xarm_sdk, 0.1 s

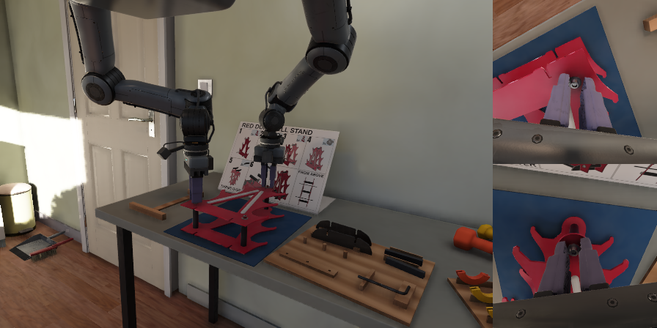R 464 -5 97, 0 0 -100, 31 -95 0, 16. L 211 85 99, 0 0 -100, 60 80 0, 16. Base. Camera -415 -477 400, 82 52 -24, 54 -84 4
right.set_servo_cartesian([464.2, -5.0, 97.1, 179.9, 0.0, 17.8])
right.set_gripper_position(147)
left.set_servo_cartesian([211.3, 84.5, 99.2, 179.9, 0.2, 143.3])
left.set_gripper_position(149)
base.move(0.0, 0.0, 0.0)

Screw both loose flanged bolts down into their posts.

right.set_servo_cartesian([463.2, -5.1, 97.1, 179.9, 0.0, 42.3])
left.set_servo_cartesian([210.4, 84.5, 99.2, 180.2, -0.2, 167.8])
